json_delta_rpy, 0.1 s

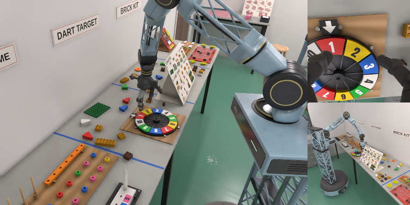R 517 -468 77, -4 -3 -100, -45 -89 4, 81, tips 0 -61 176, 30 123 159, 0 44 174, -30 125 157. Base. Camera 521 734 826, -3 -85 -53, -100 0 6

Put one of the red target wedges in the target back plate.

{"arm": {"position": {"x": 13.6, "y": -11.1, "z": 0.4}, "rotation": {"roll": 0.1, "pitch": -0.1, "yaw": 7.6}, "grip": 0.43, "thumb": {"thumb_x": 0.0, "thumb_y": 3.4, "thumb_z": 0.0}}}
